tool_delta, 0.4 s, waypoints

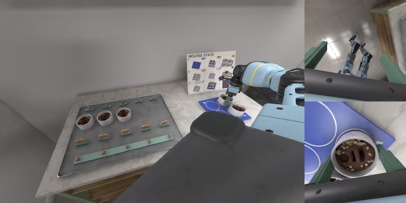R 514 488 569, 0 100 1, 48 -1 88, 83. L -395 201 -126, 0 100 -1, 36 1 93, 110. Base. Head -39 42. Camera 536, 0 67 74, 100 0 0

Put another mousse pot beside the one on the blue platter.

R499499500500499501515 L500500500 B500500500
